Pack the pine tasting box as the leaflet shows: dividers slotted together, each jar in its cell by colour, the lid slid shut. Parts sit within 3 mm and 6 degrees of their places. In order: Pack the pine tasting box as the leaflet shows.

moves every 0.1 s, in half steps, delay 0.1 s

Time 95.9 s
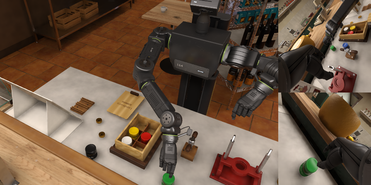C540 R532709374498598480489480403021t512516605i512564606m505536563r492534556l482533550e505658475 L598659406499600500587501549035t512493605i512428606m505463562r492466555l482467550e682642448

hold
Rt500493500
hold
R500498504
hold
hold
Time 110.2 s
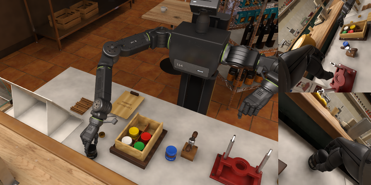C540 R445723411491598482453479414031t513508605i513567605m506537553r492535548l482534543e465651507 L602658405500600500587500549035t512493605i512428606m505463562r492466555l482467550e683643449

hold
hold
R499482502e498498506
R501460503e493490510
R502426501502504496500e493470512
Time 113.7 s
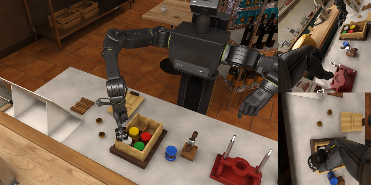C540 R481697420520575437492566575031t513509605i513568605m506537553r492535548l482534543e470633502 L602658405500600500587500549035t512493605i512428606m505463562r492466555l482467550e683643449

R543484527522554479500e514476493
R547480529526556479500e515478489
R549478532532558477500e513486490
R555474534535562474500e510490491
R558470538538566473500e507494494
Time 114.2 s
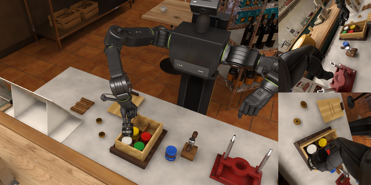C540 R489694425509582443528553580031t513509605i513568605m506537553r492535548l482534543e472629501 L602658405500600500587500549035t512493605i512428606m505463562r492466555l482467550e683643449

R562466539540568472500e508488497
R563460540544570473500
R565456541549568473500
R567452542552566474500
R569454542555562473500
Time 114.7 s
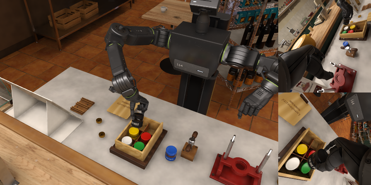C540 R502687434503595469574518564031t513509605i513568605m506537553r492535548l482534543e473625501 L602658405500600500587500549035t512493605i512428606m505463562r492466555l482467550e683643449

R567466542557558472500e507496494
R562504539554552471500e499516491
R553544534547542472500e494536489
R536578524533528479500
R520586515518516488500
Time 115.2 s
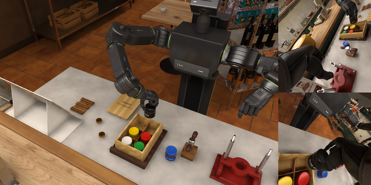C540 R516687442516599502593484533031t513508605i513568605m506537553r492535548l482534543e473628500 L602658405500600500587500549035t512493605i512428606m505463562r492466555l482467550e683643449

R507564509
R502534505e494528498
R500510504
hold
hold
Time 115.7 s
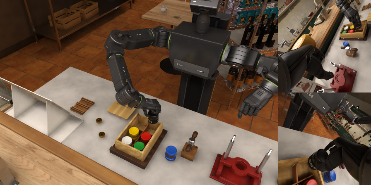C540 R517697443519598507594480527031t513508605i513568605m506537553r492535548l482534543e472634499 L602658405500600500587500549035t512493605i512428606m505463562r492466555l482467550e683643449

hold
R499510502
R500520504
R500520504
hold
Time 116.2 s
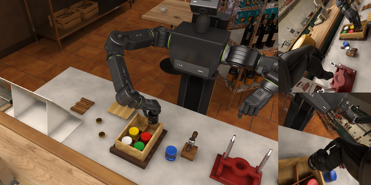C540 R517699443519598507594480527031t513508605i513568605m506537553r492535548l482534543e472635499 L602658405500600500587500549035t512493605i512428606m505463562r492466555l482467550e683643449

hold
hold
hold
R499514502497500501500
R497532501495500502500
R497556501
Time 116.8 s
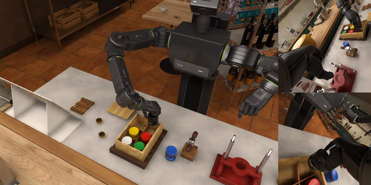C540 R517701443519598506594480527031t513508605i513568605m506537553r492535548l482534543e472637498 L602658405500600500587500549035t512493605i512428606m505463562r492466555l482467550e683643449

R497572503
R498576504
R500570504
R501558503
R501548503t499513499r500501499l500501500
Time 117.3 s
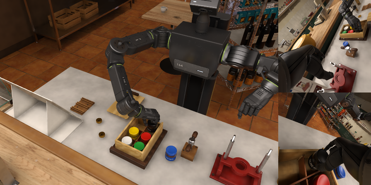C540 R517714443518598505594481528031t513508605i513568605m506537553r492535548l482534543e472643496 L602658405500600500587500549035t512493605i512428606m505463562r492466555l482467550e683643449

R501536503
R498524504
R498512504
R498504504
hold
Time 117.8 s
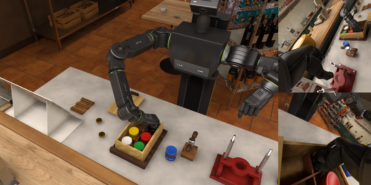C540 R517722443518598505594481528031t512508605i513567605m506537553r492536547l482535543e473648495 L602658405500600500587500549035t512493605i512428606m505463562r492466555l482467550e683643449

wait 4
R498500504
hold
hold
R499500502t501507500i501494500
Rt501500500i500499500
Rt500499500i500501500
Rt500498500i500501500
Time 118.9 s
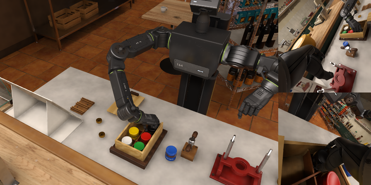C540 R517722443518598505594481528032t512508605i513569605m506537553r492536547l482535543e473648495 L602658405500600500587500549035t512493605i512428606m505463562r492466555l482467550e683643449

R497496503
R495486502
R489470500
R486448498t500501500
R486420498
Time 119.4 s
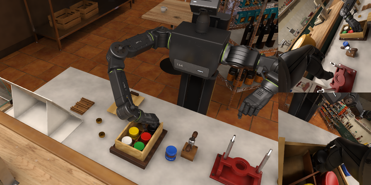C540 R516719443518598504594481528035t512506605i513570605m506537553r492536547l482535543e473647496 L602658405500600500587500549035t512493605i512428606m505463562r492466555l482467550e683643449

R489390500i500501500m500499504r500498502l500499501e496436516
R495384496492490503500m500499506r500498505l500498504
R500402489477472508500m500499506r500499504l500499503
R503436482464456513500t500494500i500506500m500500505l501498503
R506472476455442513500i500506500r500501503l501499504
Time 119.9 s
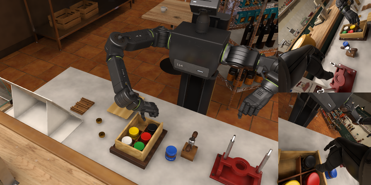C540 R515700441516599499592486536034t512507605i513571605m506536559r492534551l481534546e472636498 L602658405500600500587500549035t512493605i512428606m505463562r492466555l482467550e683643449

R505496474450436511500
R507510475449432509500m500500501r500500503
R507514475449430507500
R507514475452428506500
R509514473454426506500
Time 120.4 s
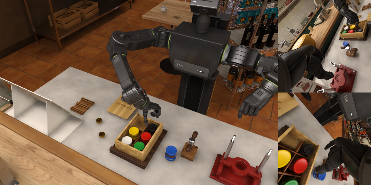C540 R516700434517594469563514577043t512501605i513577605m506536562r492534555l482532550e475634495 L602658405500600500587500549035t512493605i512428606m505463562r492466555l482467550e683643449

R509512473455426505500e519496480
R511510474456424505500e523486482
R513508475458424506500r500500501e522486483
R515506474458424506500
R515504474460426507500
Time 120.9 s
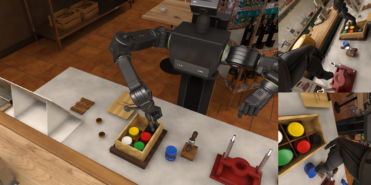C540 R519702428533584457521538590043t512501605i513577605m506536562r492534555l482532550e478633493 L602658405500600500587500549035t512493605i512428606m505463562r492466555l482467550e683643449

R515502476465428507500
R514502478469430506500
R515500480473434508500
R516502483475438509500
R515500485475440507500
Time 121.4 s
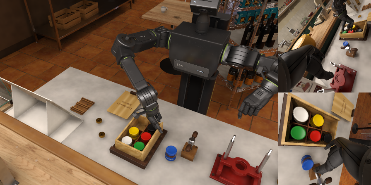C540 R523702423552576460472559575043t512501605i513577605m506536562r492534556l482532550e482634489 L602658405500600500587500549035t512493605i512428606m505463562r492466555l482467550e682643449

R514500487477444508500
R514498488477446508500
R515498489479448508500
R515498489480448507500e512494492
R515498489482448507500e512496492
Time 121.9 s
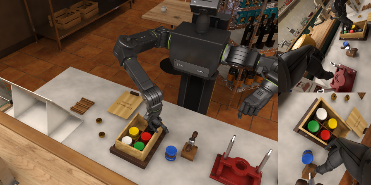C540 R526702420561573470446566552043t512501605i513577605m506536562r492534556l482532550e483635488 L602658405500600500587500549035t512493605i512428606m505463562r492466555l482467550e682643449

R514498488482448506500
R513498490484446506500
R514498488484446506500
R514496488483444508500
R515496489485444511500
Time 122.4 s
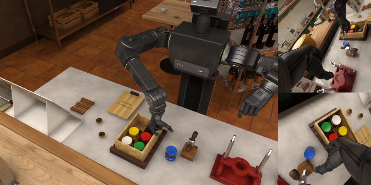C540 R529702418566573486429568520043t512501605i513577605m506536562r492534556l482532550e485635487 L602658405500600500587500549035t512493605i512428606m505463562r492466555l482467550e683643449

R515498491485442511500
R517498492484440513500
R517498492483440514500
R515496489482438516500
R515494489482434516500
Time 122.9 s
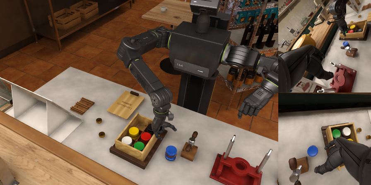C540 R532702416562579505423561481043t512501605i513577605m506536562r492534556l482532550e488635485 L602658405500600500587500549035t512493605i512428606m505463562r492466555l482467550e683643449

R516494487482430516500
R518494488481424518500e517496490
R516494487481422520500e515502489
R516494487482420523500
R517492486481420524500
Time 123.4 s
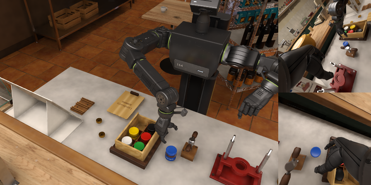C540 R535701414544587522438547438043t512501605i513577605m506536562r492534556l482532550e491634483 L602658405500600500587500549035t512493605i512428606m505463562r492466555l482467550e683643449

R515494485481420529500
R514494488483434525500
R509498495488458517500
R503498499
hold
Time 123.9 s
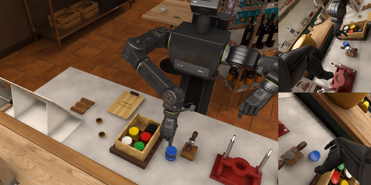C540 R537701411518595526467531411043t512501605i513577605m506536562r492534556l482532550e493634481 L602658405500600500587500549035t512493605i512428606m505463562r492466555l482467550e682643449

hold
hold
R504508500492478508500
R509522495487458514500
R509544495484452517500
R506562496488462512500
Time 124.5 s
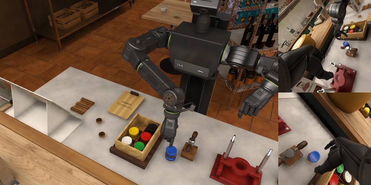C540 R537702411512596525475527407043t512501605i513577605m506536562r492534556l482532550e494635481 L602658405500600500587500549035t512493605i512428606m505463562r492466555l482467550e682643449

R504562500492478508500
R502552501
R501530503
hold
R498504504
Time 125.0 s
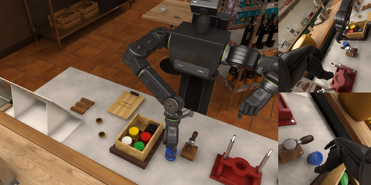C540 R538713409502598521490521403043t512501605i513577605m506536562r492534556l482532550e494640480 L602658405500600500587500549035t512493605i512428606m505463562r492466555l482467550e682643449

hold
hold
hold
R500510504
R500524504
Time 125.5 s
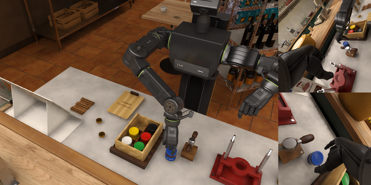C540 R538714409502598521490521403043t512501605i513577605m506536562r492534556l482532550e494641480 L602658405500600500587500549035t512493605i512428606m505463562r492466555l482467550e682643449

R499538506
R498544506
R498540504
R498534504
hold
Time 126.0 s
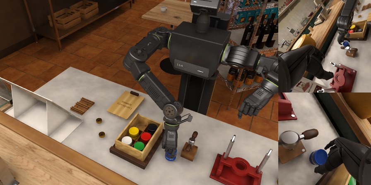C540 R538722410502598521490521403043t512501605i513577605m506536562r492534556l482532550e495645479 L602658405500600500587500549035t512493605i512428606m505463562r492466555l482467550e682643449

hold
hold
R499500502t500501500i500497500
Rt500507500i500492500
Rt500511500i500488500
Rt500510500i500490500
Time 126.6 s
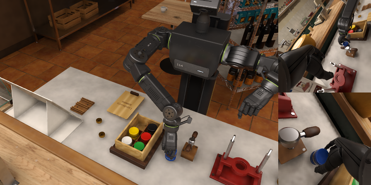C540 R538723410502598521490521403036t512505605i513571605m506536562r492534556l482532550e495646479 L602658405500600500587500549035t512493605i512428606m505463562r492466555l482467550e682643449

Rt500504500i500501500
Rt501501500i501496500r500500499
Rt501506500i501491499m500500498r500500498l500501499
Rt501510499i501486498m500500497r500500497l501500498
Ri500488498l501500498
Rt501512499i501487499m500500497r500500498l501500498
Rt500513499r500500498l500500498
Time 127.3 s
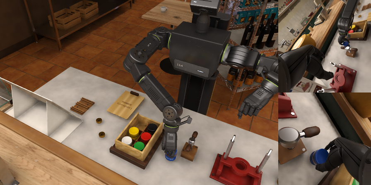C540 R538723410502598521490521403031t513508605i512567605m506536559r492534553l483533548e495646479 L602658405500600500587500549035t512493605i512428606m505463562r492466555l482467550e682643449

Rm500500497r500500498l500500498
Rr500500498l500500498
hold
Rm500500498r500500498l500501498
R500490504
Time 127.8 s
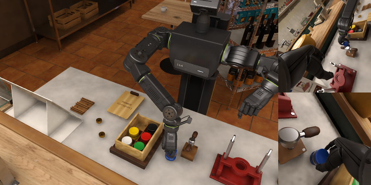C540 R538723410502598521490521403031t512508605i513567606m506536555r492534550l482533545e495646479 L602658405500600500587500549035t512493605i512428606m505463562r492466555l482467550e682643449

R500474504
R497444503501502498500t501512499i501487498m500501499r499501499l500501499
R488412503
R464390504500504500500
R430384507500506500500m500501499r500501499
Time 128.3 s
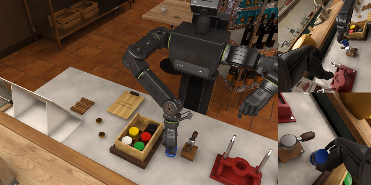C540 R537714410503598521489521403031t512508605i513567606m506537554r491535548l482535543e494642480 L602658405500600500587500549035t512493605i512428606m505463562r492466555l482467550e682643449

R394392509500510500500
R371402512500512500500
R357412513500512500500e437462560
R353420513500514500500
R350432514500514500500
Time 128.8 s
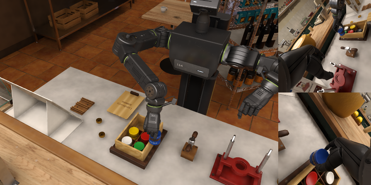C540 R512693411504598520482520404032t513508605i513567606m506538553r492536547l482535543e480630492 L602658405500600500587500549035t512493605i512428606m505463562r492466555l482467550e683643449

R350450514500514500500
R365478512500512500500
R391512510502510501500
R429536509
R462542508499504502500
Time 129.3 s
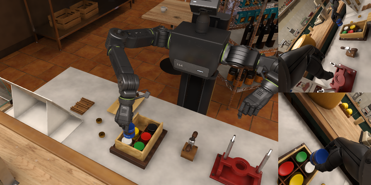C540 R487689413506598520474521406032t513508605i513567606m506538553r492536547l482535543e472632500 L602658405500600500587500549035t512493605i512428606m505463562r492466555l482467550e683643449

R485534504499502502500
R496520505
R498508504
hold
hold
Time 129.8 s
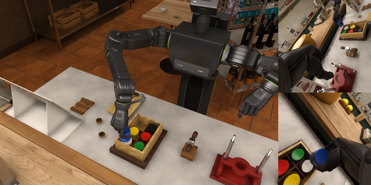C540 R485694413506598520473521406032t513508605i513567606m506538553r492536547l482535543e471634500 L602658405500600500587500549035t512493605i512428606m505463562r492466555l482467550e683643449

hold
B498498502
B494493508
B487486517
B480478526
B474471534
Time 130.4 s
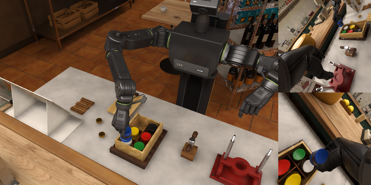C540 R486695414505598520475521405032t513508605i513567606m506538553r492536547l482535543e471634501 L604658408500600500586500551035t512493605i512428606m505463562r492466555l482467550e683643455

B469464542
B464458549
B459453555
B456449559
B455447561
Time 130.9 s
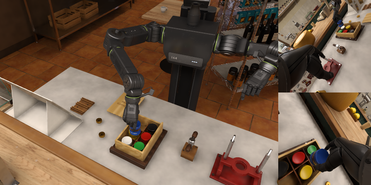C540 R497694424502598521490521403032t513508605i513567606m506538553r492536547l482535543e468634507 L614658437500600500577500564035t512493605i512428606m505463562r492466555l482467550e686643495

B454445563
B454445564
B454446563
B456448559
B459452555
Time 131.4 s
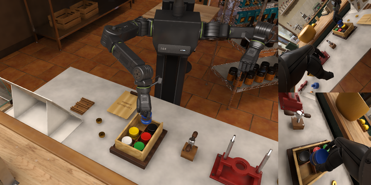C540 R510694441497598521512521403032t513508605i513567606m506538553r492536547l482535543e464634515 L621657480500600500561501579035t512493605i512428606m505463562r492466555l482467550e678643551

B463457550
B467462544
B472468537
B479476529
B485484520
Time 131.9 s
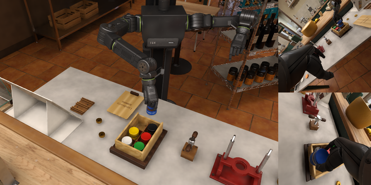C540 R517694457494598520529521407032t513508605i513567606m506538553r492536547l482535543e458635522 L619657515500600500546500589035t512493605i512428606m505463562r492466555l482467550e661643598

B492492510
hold
hold
hold
hold
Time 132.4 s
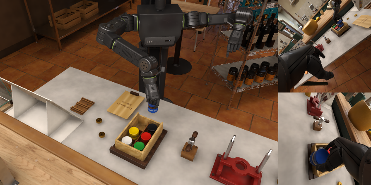C540 R518695459493598520532521408032t513508605i513567606m506538553r492536547l482535543e458635522 L618658519500600500543500590035t512493605i512428606m505463562r492466555l482467550e659643602

hold
hold
hold
hold
hold
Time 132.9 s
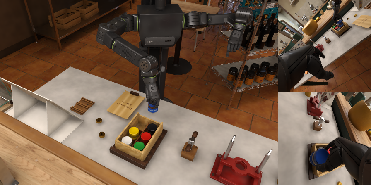C540 R518694459493598520532521407032t513508605i513567606m506538553r492536547l482535543e457634522 L618658520500600500543500590035t512493605i512428606m505463562r492466555l482467550e660643602

hold
R495496502
R484496496
R469496487500502500500
R444496474500506500500
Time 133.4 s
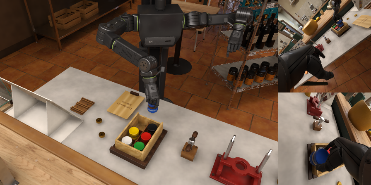C540 R516694458493598520532521407032t513508605i513567606m506538553r492536547l482535543e457635523 L619658520500600500543500590035t512493605i512428606m505463562r492466555l482467550e660643602

R424498463500508500500
R422510463498508499500
R435524470498506499500
R460534483
R477532492
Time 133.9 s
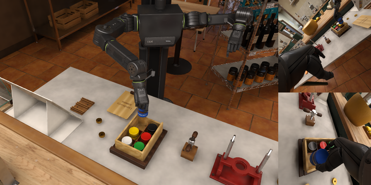C540 R504696452495598520528520406032t513508605i513567606m506538553r492536547l482535543e453637523 L618658520500600500543500590035t512493605i512428606m505463562r492466555l482467550e660643602

R492522499
hold
hold
hold
hold
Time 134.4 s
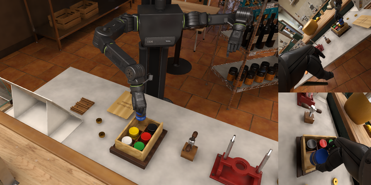C540 R503700451495598519527520406032t513508605i513567606m506538553r492536547l482535543e452640523 L618658520500600500543500590035t512493605i512428606m505463562r492466555l482467550e660643602

hold
hold
R499496502
hold
hold
R497512503498500499500
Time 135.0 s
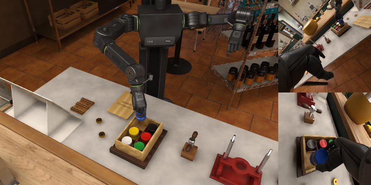C540 R503700451494598519527520406032t513508605i513567606m506538553r492536547l482535543e452640523 L618658520500600500543500590035t512493605i512428606m505463562r492466555l482467550e660643602

R497530503495500496500
R497556503
R497572501
R497576501
R499570502
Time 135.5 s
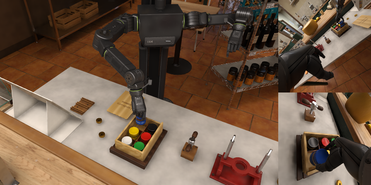C540 R502709451496598518528518406032t513508605i513567606m506538553r492536547l482535543e451643523 L618658520500600500543500590035t512493605i512428606m505463562r492466555l482467550e660643602

R498558504
R498548504
R497536503
R497524503
hold
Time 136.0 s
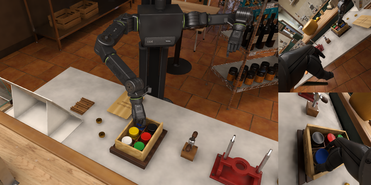C540 R502721451496598518528518406032t513508605i513567606m506538553r492536547l482535543e453650522 L618658520500600500543500590035t512493605i512428606m505463562r492466555l482467550e660643602

R499504502
hold
R499498502
hold
hold
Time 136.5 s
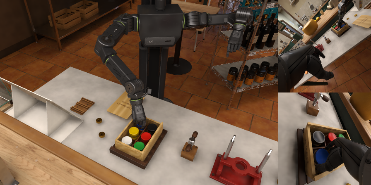C540 R502722451496598517528518406032t513508605i513567606m506538553r492536547l482535543e453651522 L618658520500600500543500590035t512493605i512428606m505463562r492466555l482467550e660643602

hold
Lt500504500i501495500m499499509r500500503l500500501
Lt500510500i503489500m498488529r499499521l501502512
Lt500515499i505485499m498469539r497478542l499492532
Lt501513498i504490499m499452530r497453542l495464538
Li503494499m500465513r499452523l493448523
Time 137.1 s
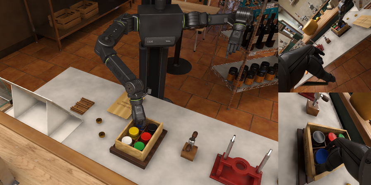C540 R502722451496598517528518406032t513508605i513567606m506538553r492536547l482535543e453651522 L618658520500600500543500590064t512505604i516414605m503444599r490457590l482466575e660643602

Rt499512499r500501499 Li501498499m500480501r500467504l496459504
Lm500490499r501484498l499480495
Ll500492496
Lm500496500
Rt501507500i501493499 Ll500495497
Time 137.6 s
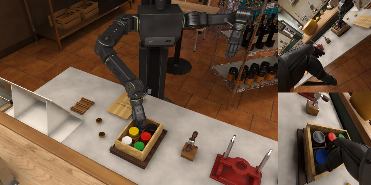C540 R502722451496598517528518406032t511508604i513567606m506538553r492536547l482535543e453651522 L618658520500600500543500590081t513510603i518415605m503411605r490411602l476415587e660643602

Rt500501500i500499500 Lr500499500
Rt500499500i500501500 Ll500498499
Rt500498500i500501500
R499496502i500501500 L492502503t499489502i500503500m500506500r500505500l500505503
R500488500 L477508503t500483502i500508500m500511500r500511500l500509504
R501474494 L454518502497502501500t500484501i500508499m500512500r500512500l500509504
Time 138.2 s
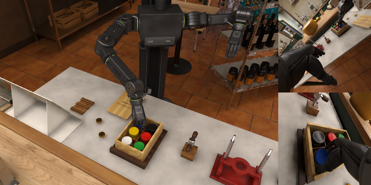C540 R502721451496598517528518406035t511506605i513570606m506538553r492536547l482535543e453650522 L618658520500600500543500590076t513505604i517418606m503414605r490413602l477416588e660643602

R502456490t501501500i500502500m500499502r500500501l500500501 L423530502497506503500t500488500i500506499m500512500r500512500l500507503
R500434489m500499505r500499504l500499503 L394544503495508502500t500489500i500507499m500512500r500512500l500510502
R496410498498500499500m500498506r500497504e491452507 L372554504494508504500t500488500i500511500m500512500r500512500l500514501
R481392520m500499506r500499504l500499504 L359560505492510503500t500496500i500511500m500512500r500512500l500511500
R458390552496500498500m500500504r500501503 L352564506491510505500t500497500i500510500m500505500r500505500l500502499
